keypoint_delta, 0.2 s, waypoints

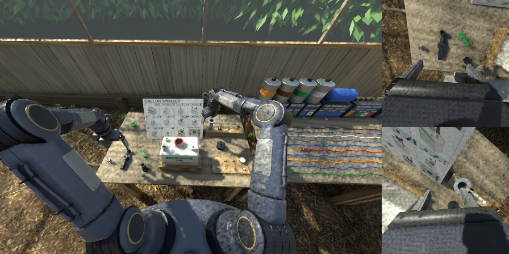R 112 609 597, -12 98 13, 80 1 60, 73. L -415 602 387, 0 100 0, 100 0 0, 110. Base. Head 0 49. Camera 797, 0 75 66, 100 0 0

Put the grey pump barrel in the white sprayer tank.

R536511526501501498490499510 L500500500 B500500500
